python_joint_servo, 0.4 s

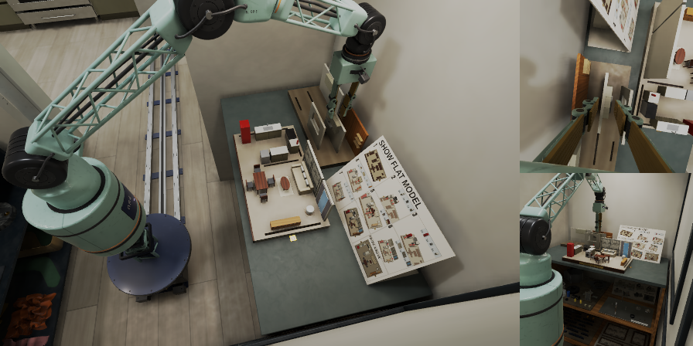R joints -3 55 56 -1 68 96, 1045 45 212, 1 -1 -100, -100 6 -1, 40. Torso joints 176. Base. Camera 540 -605 949, 14 52 -84, 96 -28 -1
arm.servo_j([-0.047, 0.960, 0.983, -0.011, 1.190, 1.683])
arm.gripper.move(0.040)
torso.move(0.176)
base.move(0.000, 0.000, 0.000)

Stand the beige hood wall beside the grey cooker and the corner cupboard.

arm.servo_j([-0.045, 0.958, 0.999, -0.002, 1.163, 1.677])
